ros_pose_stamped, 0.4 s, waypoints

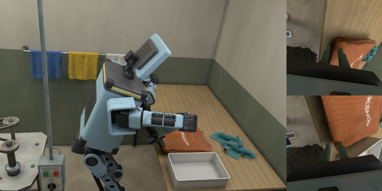R 323 -107 873, 51 2 -86, 86 3 51, 26. L 320 116 871, 51 -1 -86, 86 0 51, 26. Base. Camera -138 -1432 1981, 19 86 -47, 98 -16 11
right_pose: {position: {x: 0.3230, y: -0.1071, z: 0.8730}, orientation: {x: 0.670, y: 0.692, z: 0.194, w: 0.183}}
right_gripper: {position: 0.0260}
left_pose: {position: {x: 0.3204, y: 0.1158, z: 0.8713}, orientation: {x: 0.683, y: 0.680, z: 0.183, w: 0.193}}
left_gripper: {position: 0.0259}
base: {forward: 0.0000, left: 0.0000, turn_left: 0.000}

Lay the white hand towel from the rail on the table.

right_pose: {position: {x: 0.3210, y: -0.1079, z: 0.9029}, orientation: {x: 0.686, y: 0.708, z: 0.121, w: 0.112}}
right_gripper: {position: 0.0290}
left_pose: {position: {x: 0.3198, y: 0.1164, z: 0.9024}, orientation: {x: 0.699, y: 0.696, z: 0.112, w: 0.120}}
left_gripper: {position: 0.0289}
base: {forward: 0.0000, left: 0.0001, turn_left: 0.000}
